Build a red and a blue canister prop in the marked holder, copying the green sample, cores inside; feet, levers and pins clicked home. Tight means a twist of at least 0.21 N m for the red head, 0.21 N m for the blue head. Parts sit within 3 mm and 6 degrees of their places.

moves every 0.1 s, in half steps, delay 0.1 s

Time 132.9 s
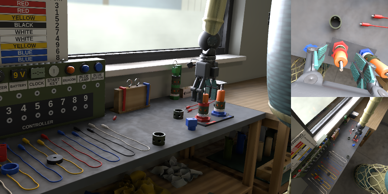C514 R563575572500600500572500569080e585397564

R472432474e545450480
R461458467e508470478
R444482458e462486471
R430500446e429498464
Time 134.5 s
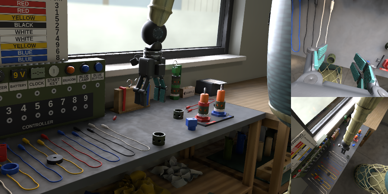C514 R504572522501600500573499569080e538400526

R417516433e455530462
R418516434e456530460
R419516432e457534465
R420514433e462536471
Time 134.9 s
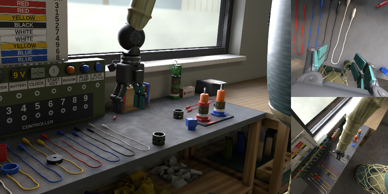C514 R486575507501600500573499569080e528407518

R418516434e463536468
R417516433e462540464
R417516433e463540463
R417516433e462542458
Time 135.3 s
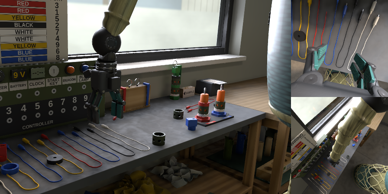C514 R468579492501600500573499569080e520416510

R420516433e464544460
R419514432e465546459
R418516434e468548459
R420516433e471558472
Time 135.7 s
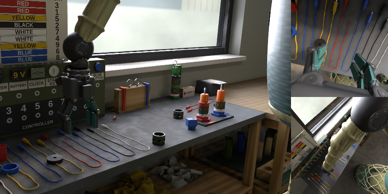C514 R450582477501600500573499569080e512427501

R420516433e475572494
R418516434e477582500
R418518434e478592497
R421516435e481594495
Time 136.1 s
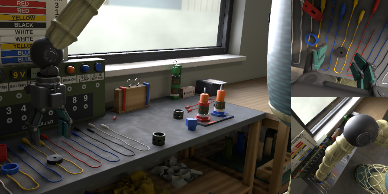C514 R432586462501600500573499569080e507445500

R429514441e482586484
R438514450e486578478
R454510465e491558482
R472506477e495540491
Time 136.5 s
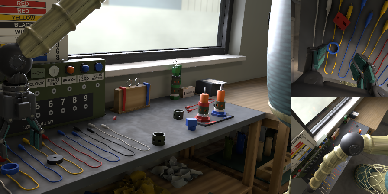C514 R418589449501600500573499569080e504462496

R487502490
hold
R498500501
hold
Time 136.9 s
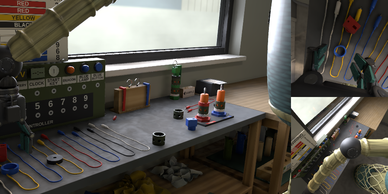C514 R415589447500600500573500569080e503465495

R500502500500500500480
R501512502
R500524503
R498534504
